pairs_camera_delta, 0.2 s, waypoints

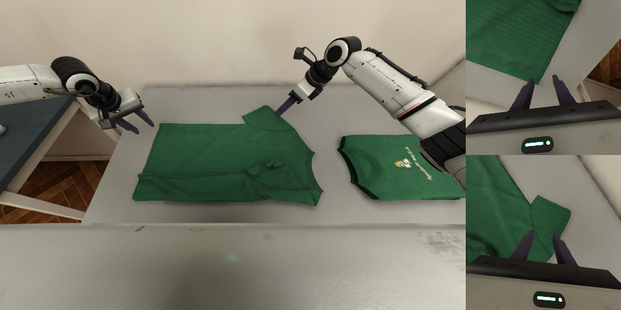R 197 -183 622, -29 28 92, 65 -65 40, 50. L -336 -107 582, -2 23 97, -87 47 -13, 50. Base. Head 0 58. Camera 1350, 0 -53 -85

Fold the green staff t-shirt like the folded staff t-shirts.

R: position x=+2 y=-15 z=+19 rotation rx=+3.5 ry=-0.2 rz=+4.8 | L: position x=+0 y=-12 z=+15 rotation rx=+4.8 ry=+0.1 rz=+6.4
